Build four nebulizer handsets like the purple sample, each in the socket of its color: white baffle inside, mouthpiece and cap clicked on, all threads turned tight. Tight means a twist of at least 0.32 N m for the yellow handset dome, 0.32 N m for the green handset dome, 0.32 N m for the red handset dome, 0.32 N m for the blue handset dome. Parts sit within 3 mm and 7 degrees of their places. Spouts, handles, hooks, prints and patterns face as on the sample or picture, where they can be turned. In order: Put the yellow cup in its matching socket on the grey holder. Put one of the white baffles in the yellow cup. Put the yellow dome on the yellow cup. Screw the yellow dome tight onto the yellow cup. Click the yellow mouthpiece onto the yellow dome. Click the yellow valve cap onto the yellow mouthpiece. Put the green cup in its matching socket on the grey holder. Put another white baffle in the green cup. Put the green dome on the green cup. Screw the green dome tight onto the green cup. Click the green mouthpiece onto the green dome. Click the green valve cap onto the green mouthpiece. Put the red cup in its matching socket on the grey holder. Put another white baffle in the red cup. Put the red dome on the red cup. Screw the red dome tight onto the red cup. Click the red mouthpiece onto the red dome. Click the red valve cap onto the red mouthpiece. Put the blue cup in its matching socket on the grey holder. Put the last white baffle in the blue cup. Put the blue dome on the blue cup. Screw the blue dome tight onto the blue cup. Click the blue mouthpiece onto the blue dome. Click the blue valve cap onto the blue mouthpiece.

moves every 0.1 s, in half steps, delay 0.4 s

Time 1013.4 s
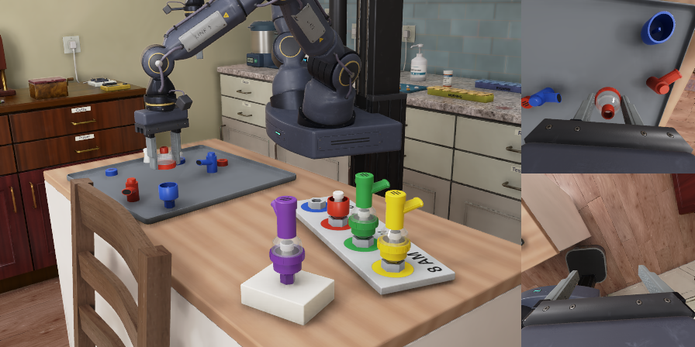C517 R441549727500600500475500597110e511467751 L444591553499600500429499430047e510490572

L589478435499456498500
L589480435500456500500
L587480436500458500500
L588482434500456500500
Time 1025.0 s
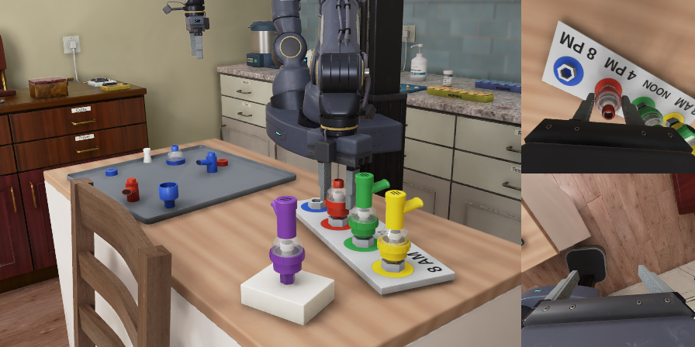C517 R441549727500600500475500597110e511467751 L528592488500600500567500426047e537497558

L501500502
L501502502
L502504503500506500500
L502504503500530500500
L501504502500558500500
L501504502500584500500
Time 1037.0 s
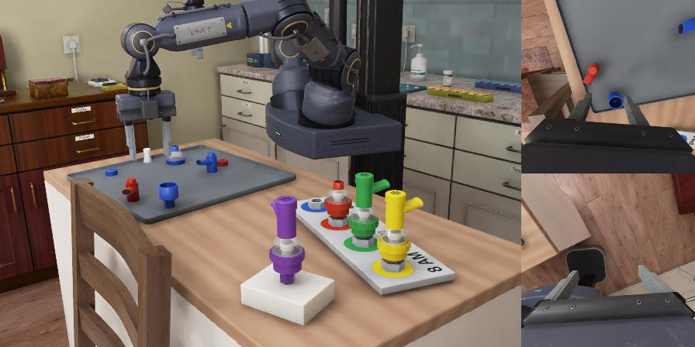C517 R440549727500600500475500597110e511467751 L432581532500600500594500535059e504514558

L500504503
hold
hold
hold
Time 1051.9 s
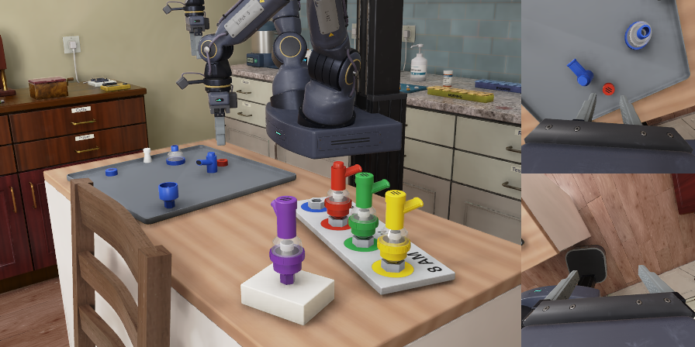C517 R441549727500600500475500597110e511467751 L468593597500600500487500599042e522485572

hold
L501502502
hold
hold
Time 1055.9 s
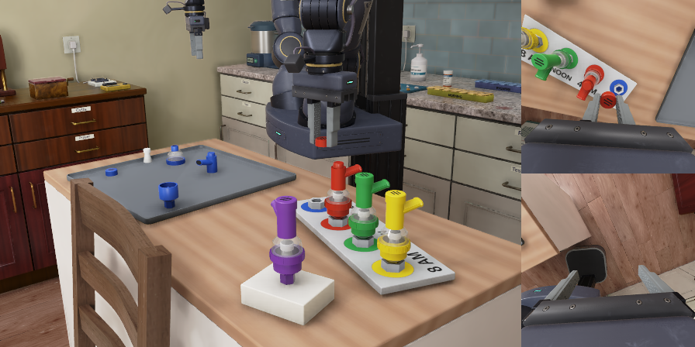C517 R441549727500600500475500597110e511467751 L525567494499600501428499569028e551490564

hold
hold
hold
hold
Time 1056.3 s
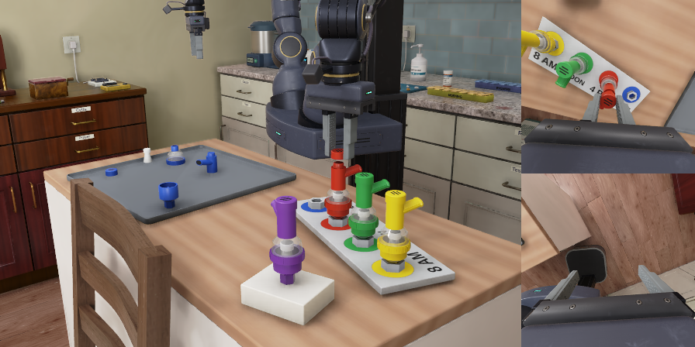C517 R441549727500600500475500597110e511467751 L528570488500600500426500567028e552494561

hold
L500496503
hold
L501498504
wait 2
L501506502500498500500
L501514502
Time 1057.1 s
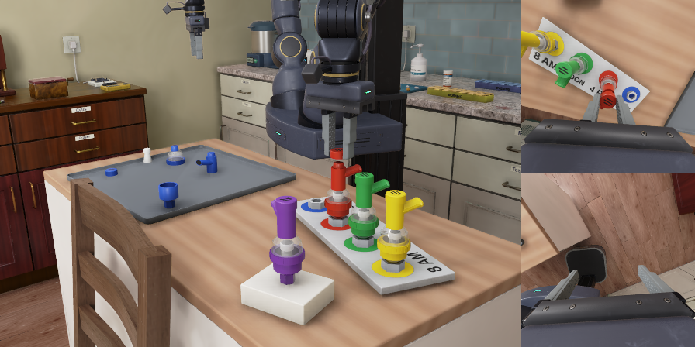C517 R441549727500600500475500597110e511467751 L528570488500600500426500567028e551493561

L501518502
L501518502
L501520502
L502520503
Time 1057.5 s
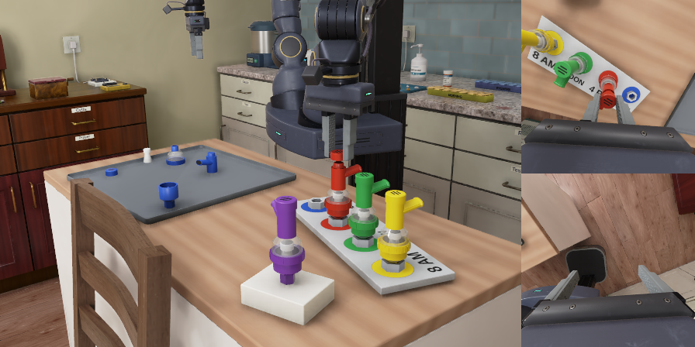C517 R441549727500600500475500597110e511467751 L528572488500600500426500567028e551494560

L502520503
hold
hold
L502528503
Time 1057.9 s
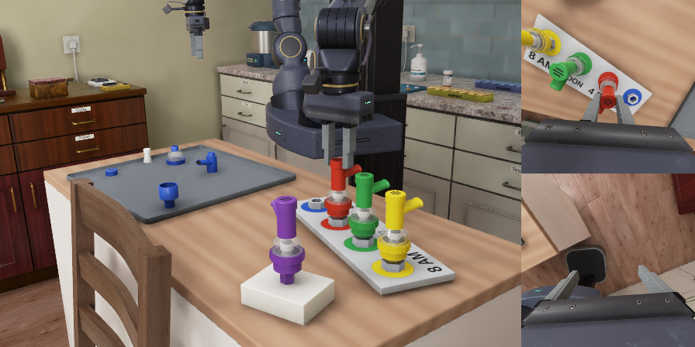C517 R441549727500600500475500597110e511467751 L528574488500600500426500567028e552495560

L502536503
L502544503
L502548503503500500500
L501534502
L502518503
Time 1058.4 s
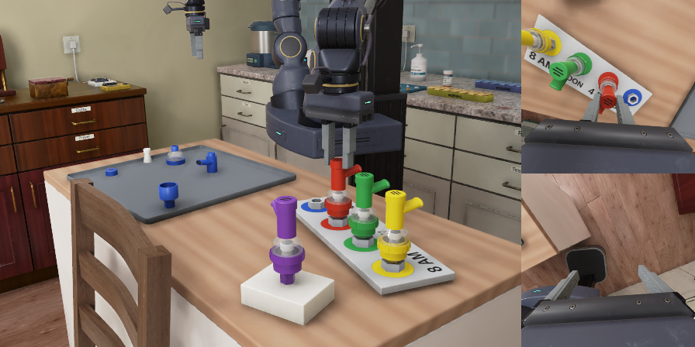C517 R441549728500600500475500597110e511467751 L528574488500600499426501567028e552495560

L502508503
L502504503
L502502503
hold
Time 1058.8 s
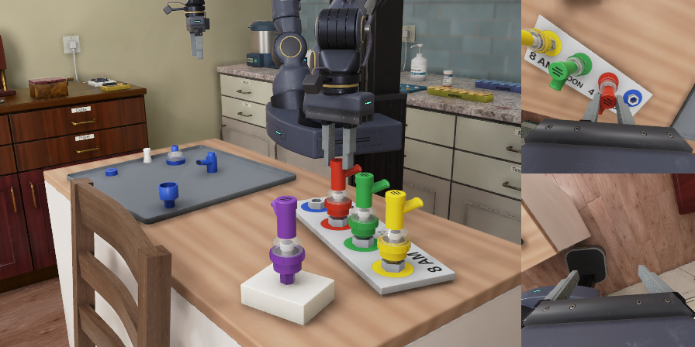C517 R441550728500600500475500597110e511467751 L528575488500600499426501567028e552494560

hold
L502502503502500499512
hold
hold
hold
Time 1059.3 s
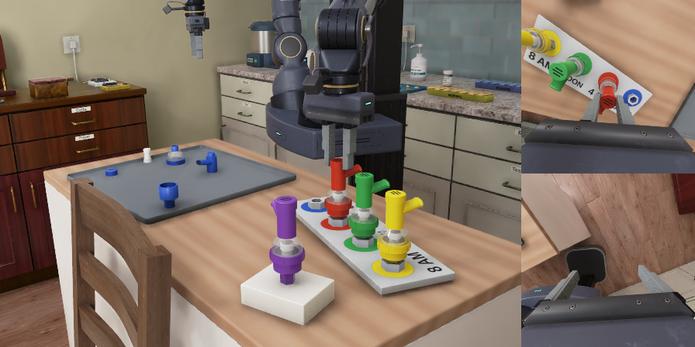C517 R441549727500600500475500597110e511467751 L528575488500600499426500567028e552494560

hold
hold
hold
hold
L500480503500500500514
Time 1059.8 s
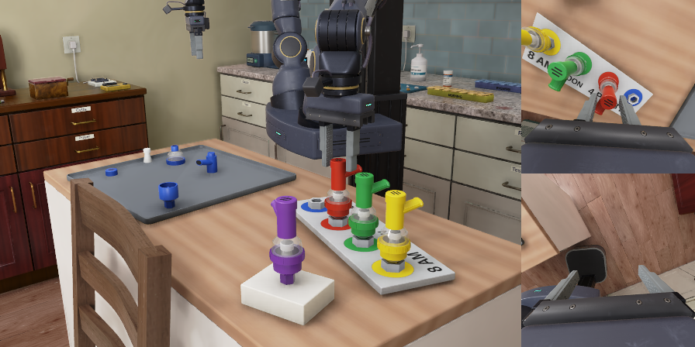C517 R441549727500600500475500597110e511467751 L528575488500600500426500567040e551495560

L495460504
L477448512
L455446524
L431460532
L416480538
L409496542
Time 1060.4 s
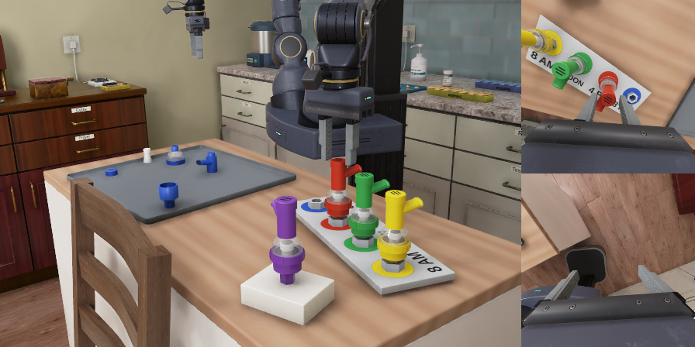C517 R441549727500600500475500597110e511467751 L527570488500600500426500567053e550492562

L409506542
L409512542e475504496
L409516542
L409520542
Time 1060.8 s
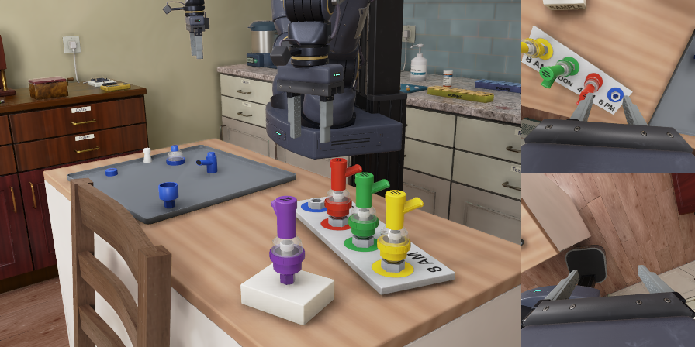C517 R441549727500600500475500597110e511467751 L511563495500600500426500567054e544489564

L410522540
L409524542
L413524541
L415528540
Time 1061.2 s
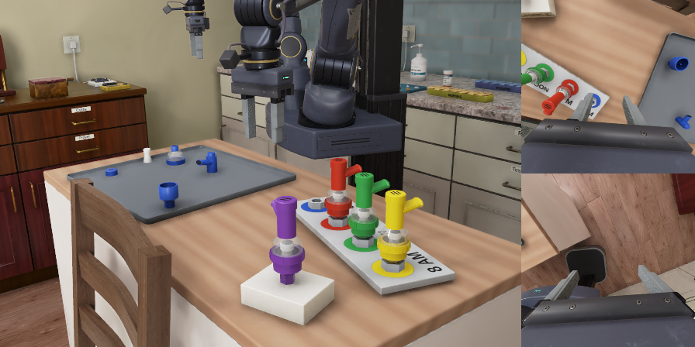C517 R440549727500600500475500597110e511467751 L490566504501600500426500567054e537490563

L412532539
L413536538
L419538536
L431544532e453538491
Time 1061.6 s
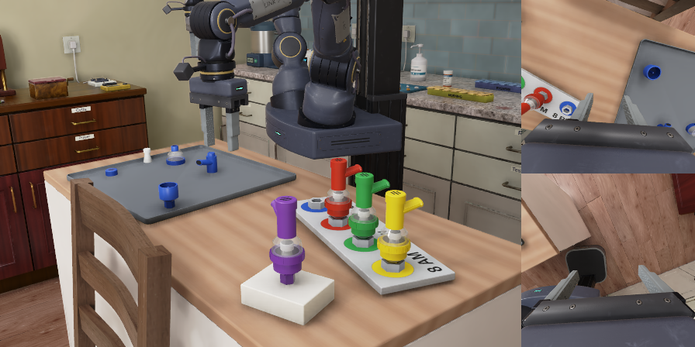C517 R440549727500600500475500597110e511467751 L470572513501600500426500567054e527494561

L450546523
L469542516
L489530508
L498516504
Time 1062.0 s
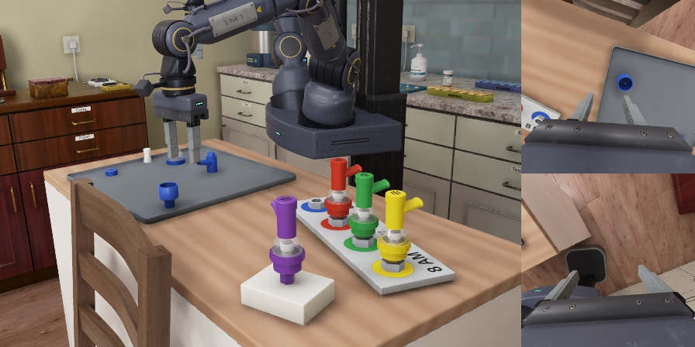C517 R440549727500600500475500597110e511467751 L451581521501600500426500567054e515502560

hold
hold
hold
hold
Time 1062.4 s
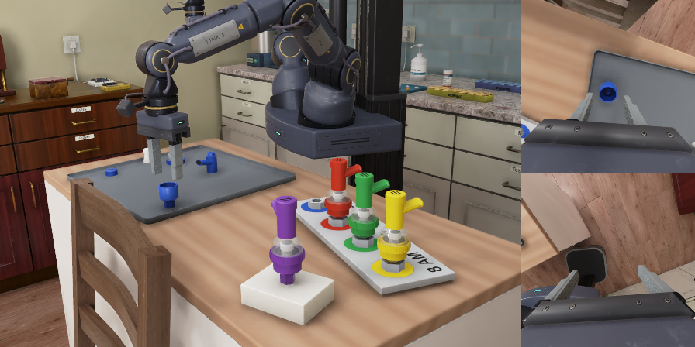C517 R440549727500600500475500597110e511467751 L446589523501600500426500567054e511506559

hold
L503498500
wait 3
L503518500
L503538500
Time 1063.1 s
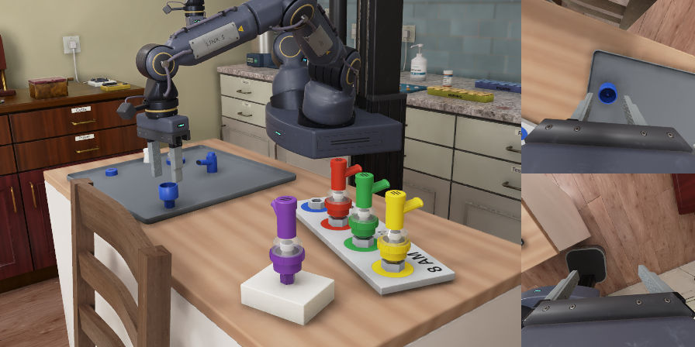C517 R440549727500600500475500597110e511467751 L446589523500600500426500567054e511506559

L503542500
L501530502
L501516502
hold
hold
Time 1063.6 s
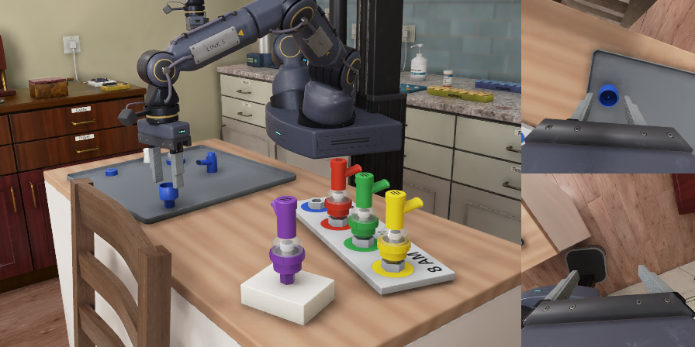C517 R440549727500600500475500597110e511467751 L446595523500600500426500567054e510508558

hold
L501496502501500502482
hold
hold
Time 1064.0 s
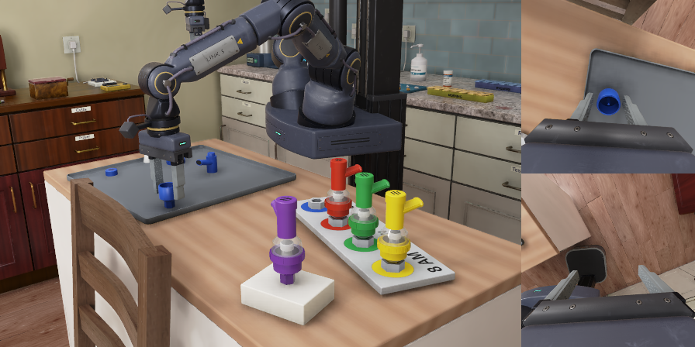C517 R441549727500600500475500597110e511467751 L446598523500600500426500567054e510509557

hold
hold
hold
hold
hold
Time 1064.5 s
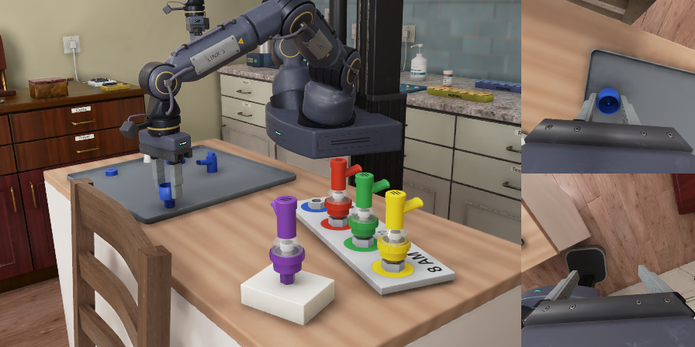C517 R441549727500600500475500597110e511467751 L446598523500600501426499567038e510509557

L506482501
L514464499
L542452496
L572450489
L591458484
L598468486e570458510
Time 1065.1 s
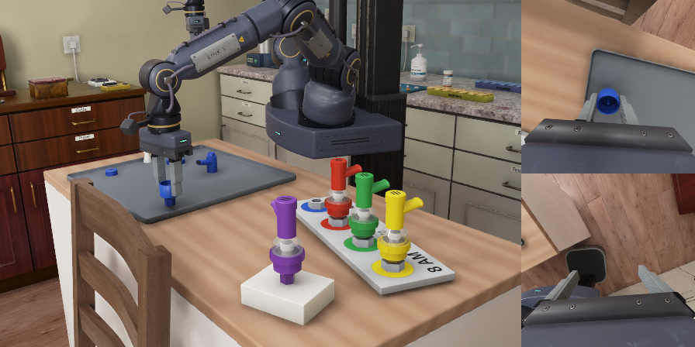C517 R440549727500600500475500597110e511467751 L447594523500600501426499567038e511507558

L600474487e570462513
L602478486e563464517
L604482484e557466519
L605486483e554470522
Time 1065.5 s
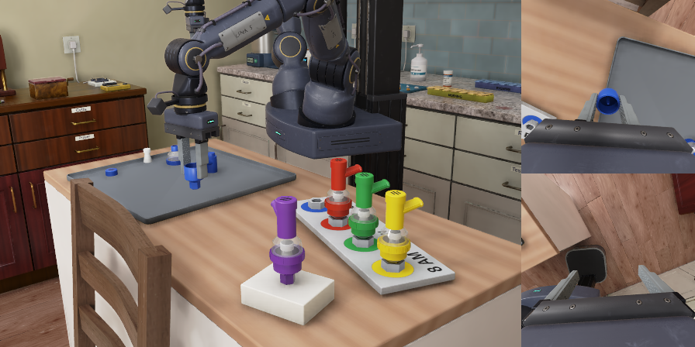C517 R441549727500600500475500597110e511467751 L465586520500600500426499567038e526496560

L604488484499500498500e550474523
L604492484
L604496484
L601504484
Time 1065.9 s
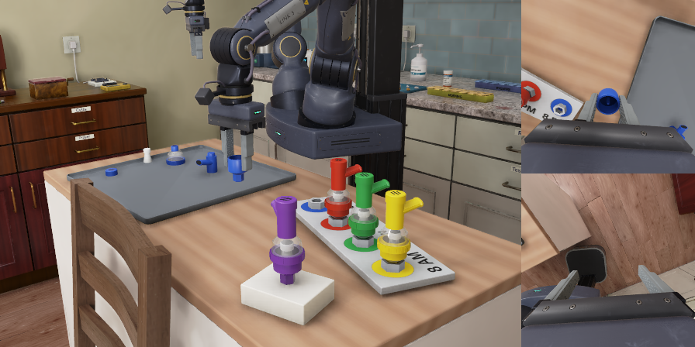C517 R441549727500600500475500597110e511467751 L488582516499600501426499567038e539489564

L588518486
L572530489
L544534495
L519528498
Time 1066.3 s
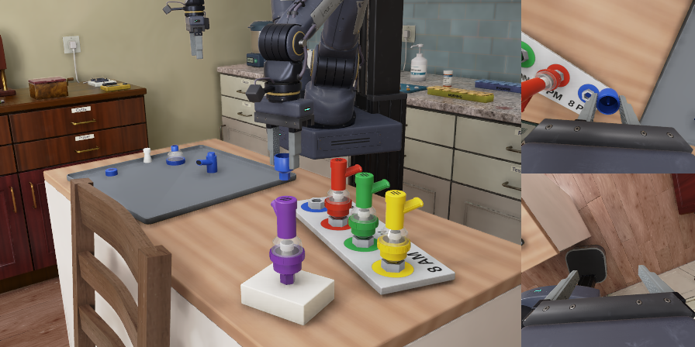C517 R441549727500600500475500597110e511467751 L510582512500600500426500567038e548484569

L506516501
hold
hold
hold
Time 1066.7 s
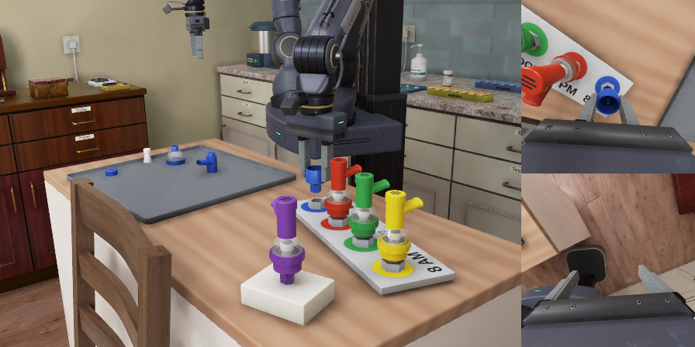C517 R441549727500600500475500597110e511467751 L521589510500600500425500567038e551486568

L501506502
L501516502
L501518502
L501512502500502500500
L501508502500518500497
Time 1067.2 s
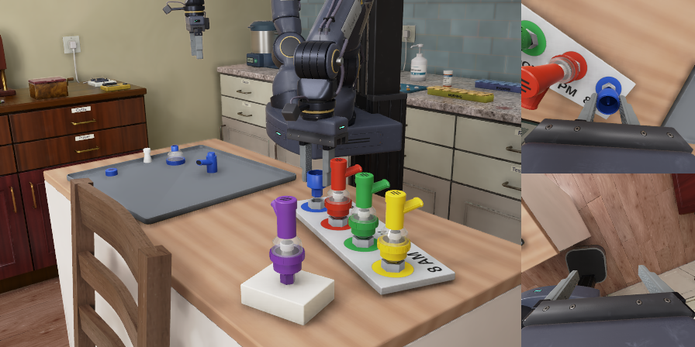C517 R441549727500600500475500597110e511467751 L521589510500600500425500567038e551487567

L501508502500538500500
L503506500500548500500
L503506500500550500500e516508495
L501502502500550500500
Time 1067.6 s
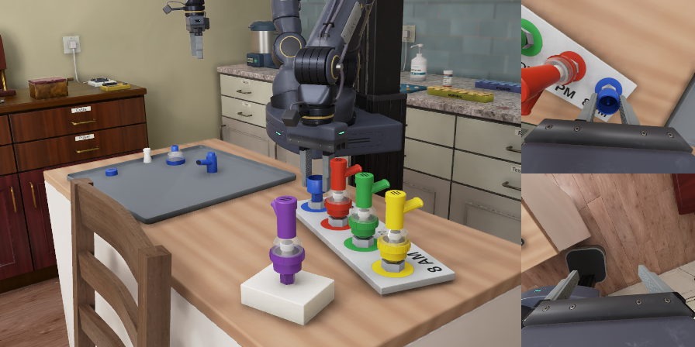C517 R441549727500600500475500597110e511467751 L521592510500600500427500568038e551488566

L503498500498550501500
L503496500498552501500
L503498500500552500500
L503498500500552500495
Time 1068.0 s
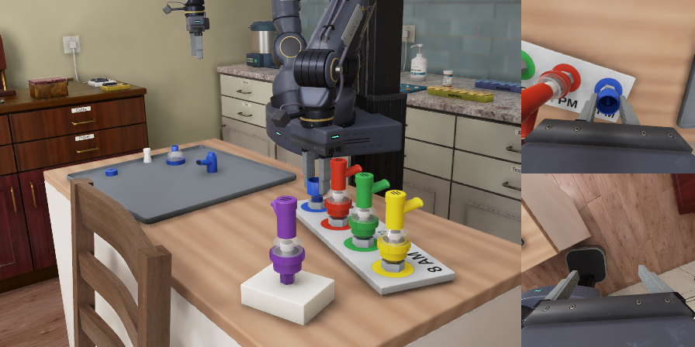C517 R441549727500600500475500597110e511467751 L521593510500600500456500590039e553489565

L503498500499552498500
L503498500499542498500
L503500500500530500500
L503506500500508500500
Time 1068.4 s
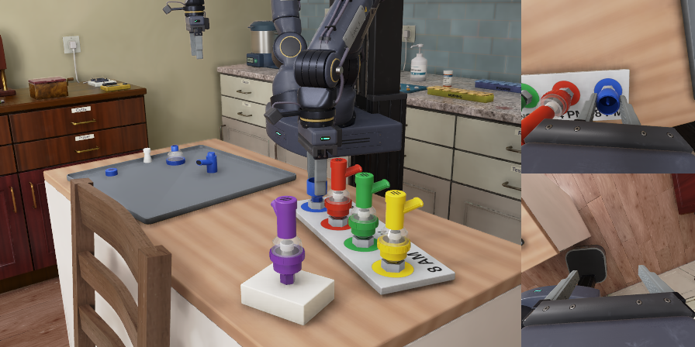C517 R440549727500600500475500597110e511467751 L520593510500600501491499600039e555490565

L503514500500488500500
L503514500
hold
hold
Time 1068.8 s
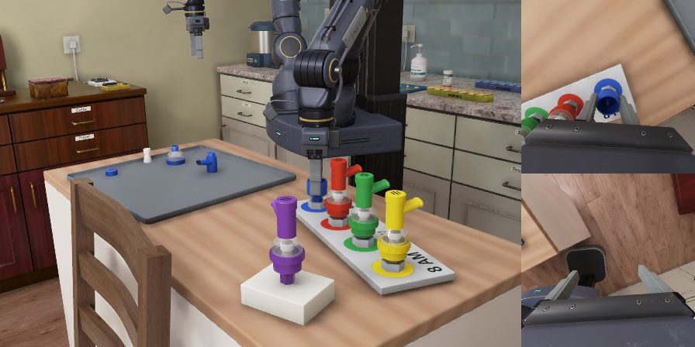C517 R440549727500600500475500597110e511467751 L520593511500600500516500599039e556490564

L503502500500498500512
hold
hold
hold
L501500502
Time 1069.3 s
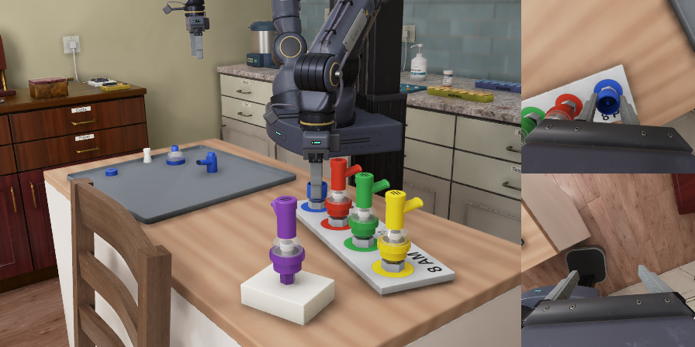C517 R441549727500600500475500597110e511467751 L520595510500600500511500599039e556491564

hold
hold
hold
hold
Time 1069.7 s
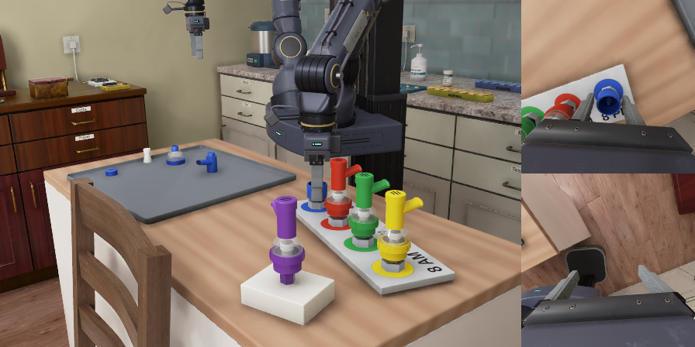C517 R441549727500600500475500597110e511467751 L521596510500600501510499599051e556491563

hold
hold
L500498503
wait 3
L501480502
L498460504
L485442516
L468434534e494464535
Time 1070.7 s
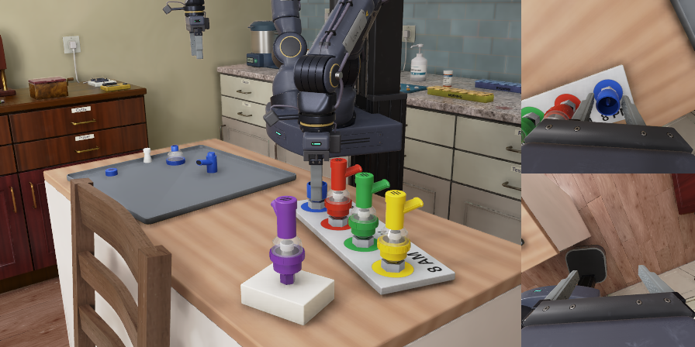C517 R441549727500600500475500597110e511467751 L521596511500600501510499599051e556491564

L448442554e489464536
L437460565
L429474571
L427482573
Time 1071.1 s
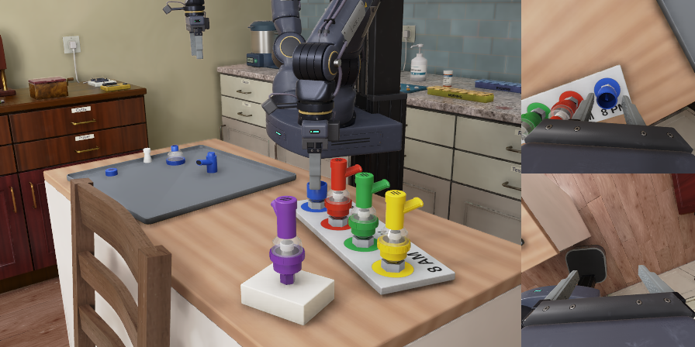C517 R441549727500600500475500597110e511467751 L518586513500600500510500599051e555485569

L427488573500500500500
L424490575
L424492575
L425494574
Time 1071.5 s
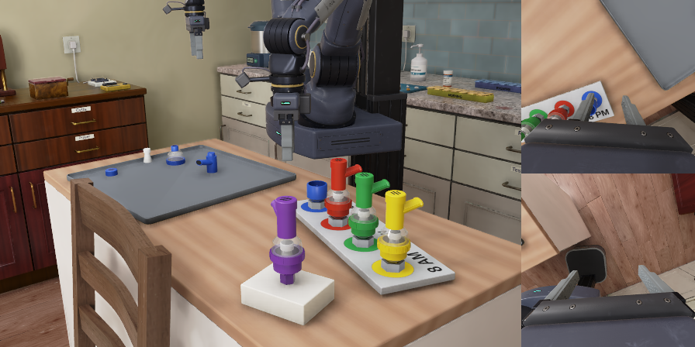C517 R440549727500600500475500597110e511467751 L503578527500600500510500599051e550479575

L427496573e475510486
L425498574e471514482
L425500574
L424500575
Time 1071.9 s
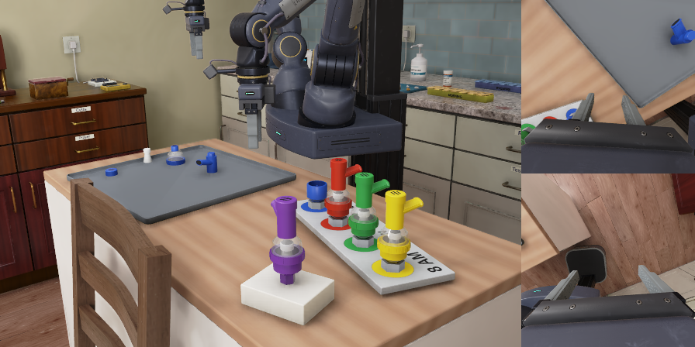C517 R440549727500600500475500597110e511467751 L486576543500600500510500599051e545478576

L425500574
L425502577
L425504574
L425504574
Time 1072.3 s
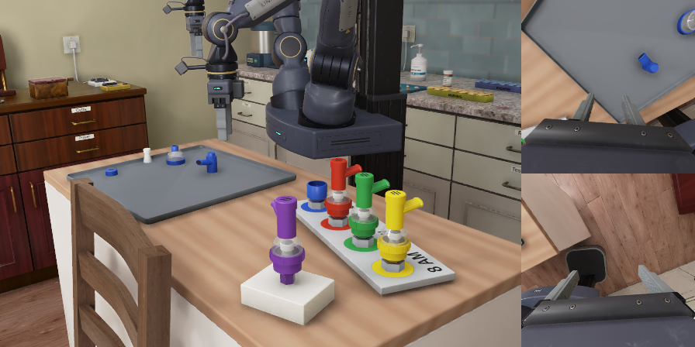C517 R440549727500600500475500597110e511467751 L470576559500600500510500599051e536482572

L425504574e426532495
L424506575e423534501
L425510574e422532509
L427512575e418532517
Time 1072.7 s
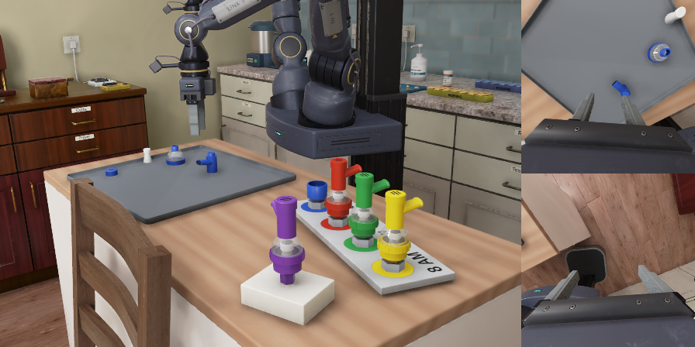C517 R440549727500600500475500597110e511467751 L453577575500600500510500599051e522487570

L429516571e421534525
L430520570e420538530
L439526561
L450530550
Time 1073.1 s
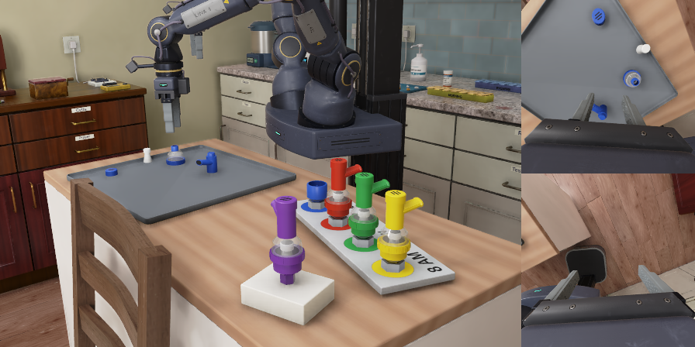C517 R440549727500600500475500597110e511467751 L436579592500600500510500599051e504494572

L469532531
L485528514
L496514505
L501504502
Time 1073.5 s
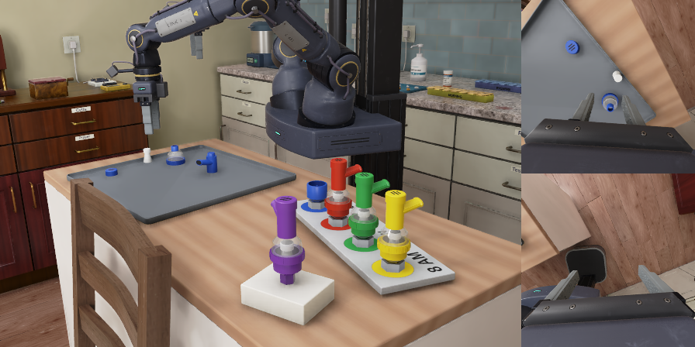C517 R440549727500600500475500597110e511467751 L421585606501600500510500599051e488502579

hold
hold
hold
hold
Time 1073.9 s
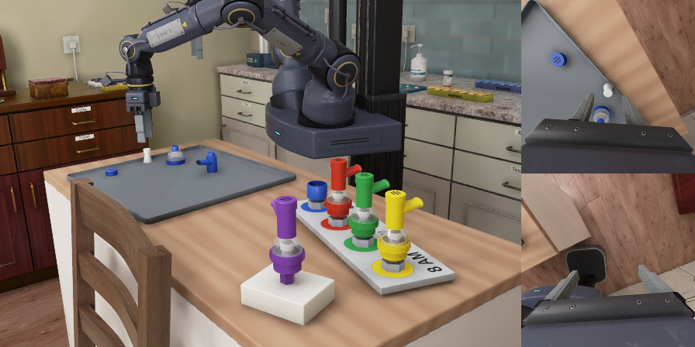C517 R440549727500600500475500597110e511467751 L418590609500600500510500599051e485504580

L504498499
hold
hold
L502498499
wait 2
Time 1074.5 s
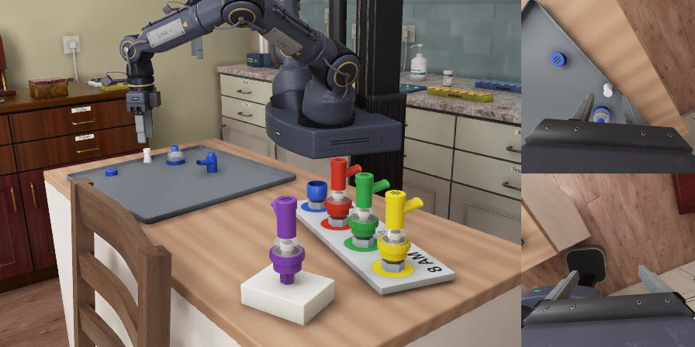C517 R440549727500600500475500597110e511467751 L418590609500600500510500599051e486504580

L502520499500500500482
L500538500
L500540500
L501528502
L503514500
hold
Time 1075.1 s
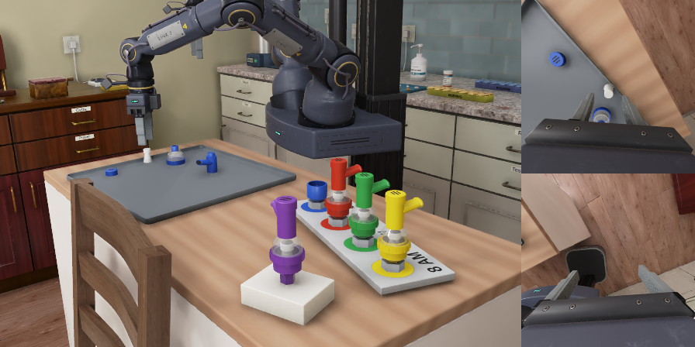C517 R440549727500600500475500597110e511467751 L418594609500600500510500599051e484506580

hold
hold
hold
hold
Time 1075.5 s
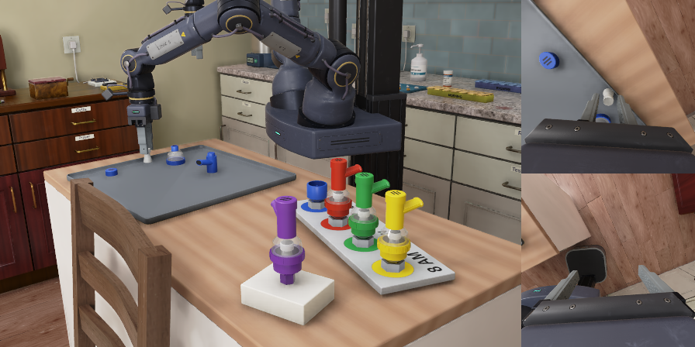C517 R440549727500600500475500597110e511467751 L418598609500600500510500599033e483508580

L502500499500500500483
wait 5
L501498502
L501498502500500500497
hold
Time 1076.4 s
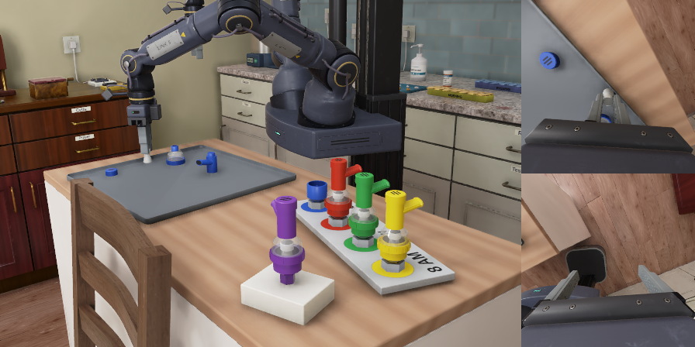C517 R440549727500600500475500597110e511467751 L418598609500600500510500599018e483508580

hold
L504480499
L510462493e517484492
L528446477e537472482
L546440458e558460474
L561444444e571454469
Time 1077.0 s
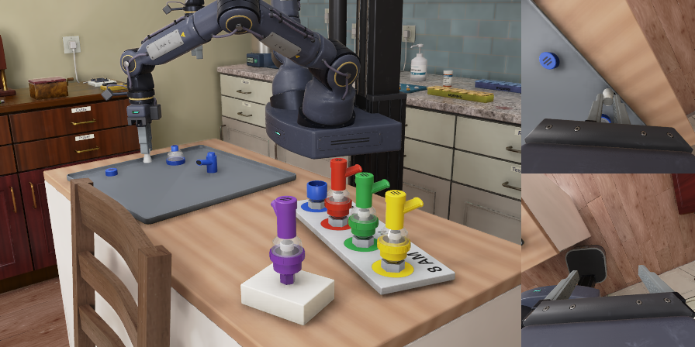C517 R440549727500600500475500597110e511467751 L418597609501600500510500599018e484507580

L569458435
L574470432
L575474431
L575478431
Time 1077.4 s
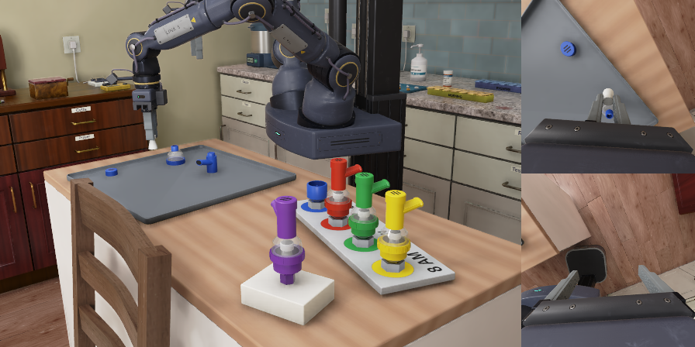C517 R440549727500600500475500597110e512467751 L426585601500600500510500599018e495499574

L575480431500500500500
L577482427e581474494
L577484429e574476499
L577486429e569476508
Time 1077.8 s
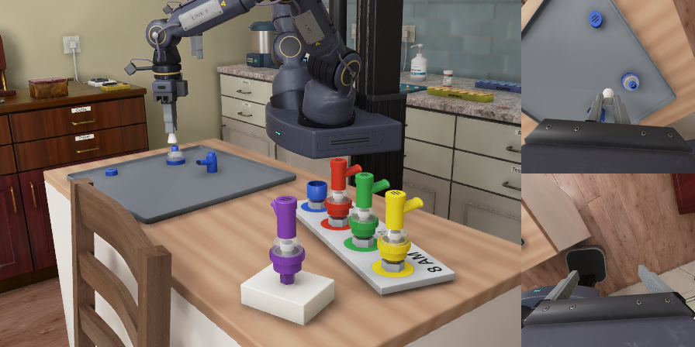C517 R441549727500600500475500597110e511467751 L442579585500600500510500599018e513490570

L577486429
L577488429
L576490428
L576492428
